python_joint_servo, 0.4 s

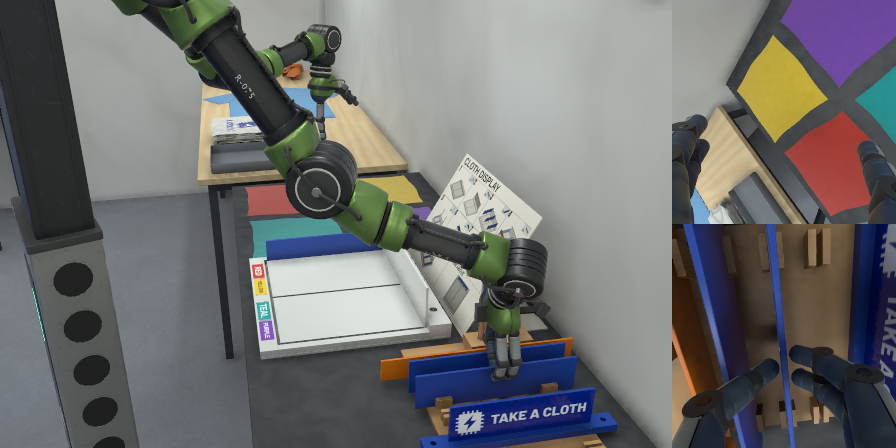R joints 37 27 46 34 -85 66, 513 -484 71, -3 -8 -100, -34 -94 8, 9, tips 0 -13 146, 12 13 146, -12 13 146. L joints 19 41 60 0 -110 -1, 714 437 294, 48 16 -87, -82 -27 -50, 126, tips 0 75 145, 12 -74 147, -12 -74 147. Torso joints 837. Base. Camera -207 -1196 795, 44 80 -41, 87 -49 -2
right.servo_j([0.648, 0.466, 0.795, 0.586, -1.483, 1.146])
right.gripper.move(0.009)
right.move_thumb(0.000, -0.013, 0.146)
right.move_index(0.012, 0.013, 0.146)
right.move_middle(-0.012, 0.013, 0.146)
left.servo_j([0.332, 0.708, 1.049, -0.002, -1.928, -0.017])
left.gripper.move(0.126)
left.move_thumb(0.000, 0.075, 0.145)
left.move_index(0.012, -0.074, 0.147)
left.move_middle(-0.012, -0.074, 0.147)
torso.move(0.837)
base.move(0.000, 0.000, 0.000)

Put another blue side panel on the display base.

right.servo_j([0.648, 0.466, 0.794, 0.586, -1.482, 1.145])
right.gripper.move(0.000)
right.move_thumb(0.000, -0.004, 0.144)
right.move_index(0.012, 0.008, 0.146)
right.move_middle(-0.012, 0.008, 0.146)
